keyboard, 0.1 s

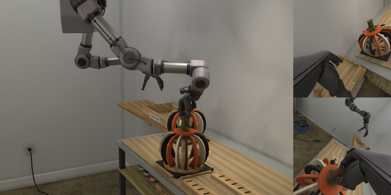R 174 447 1606, 0 100 0, -35 0 94, 20, tips 14 30 124, 22 67 126, 5 63 125, -11 40 60, -27 38 55. L 33 438 2269, 0 100 0, -100 0 -3, 96, tips 15 12 123, 26 -105 124, 5 -106 125, -16 -106 122, -40 -102 103. Base. Camera 697, 0 21 98, 100 0 0

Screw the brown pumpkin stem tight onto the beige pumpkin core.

R> d1 w1 e12 x15 thumb 1 1 0
